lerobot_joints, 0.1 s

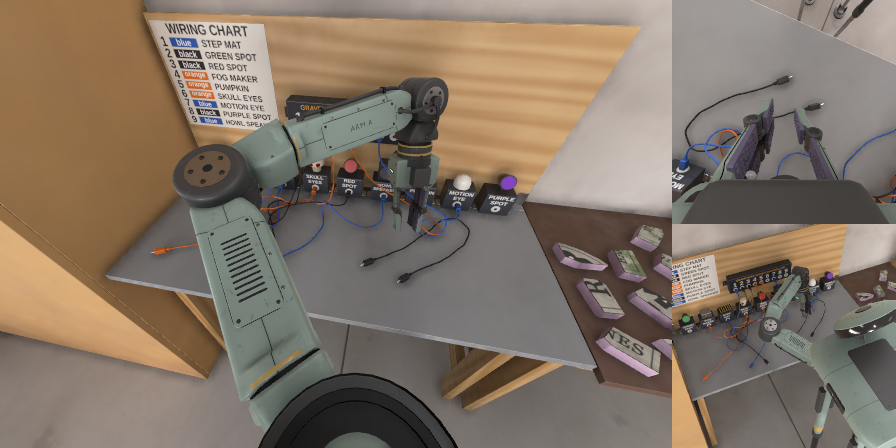R joints -47 103 80 99 -119 -102 102, 665 -59 144, -25 -9 -96, -36 93 1, 26. Torso joints 620. Base. Head 11 46. Camera 235 15 551, 69 13 -71, 19 -98 0
{"j1.pos": -46.7, "j2.pos": 102.8, "j3.pos": 79.9, "j4.pos": 98.9, "j5.pos": -119.4, "j6.pos": -101.9, "j7.pos": 102.2, "grip.pos": 22, "t1.pos": 619.7, "forward.pos": 0.0, "left.pos": 0.0, "turn_left.pos": 0.0, "pan.pos": 11.1, "tilt.pos": 45.5}

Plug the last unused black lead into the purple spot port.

{"j1.pos": -44.1, "j2.pos": 104.1, "j3.pos": 82.5, "j4.pos": 101.6, "j5.pos": -118.3, "j6.pos": -102.8, "j7.pos": 120.2, "grip.pos": 22, "t1.pos": 621.1, "forward.pos": -0.1, "left.pos": 0.0, "turn_left.pos": 0.0, "pan.pos": 11.0, "tilt.pos": 45.6}
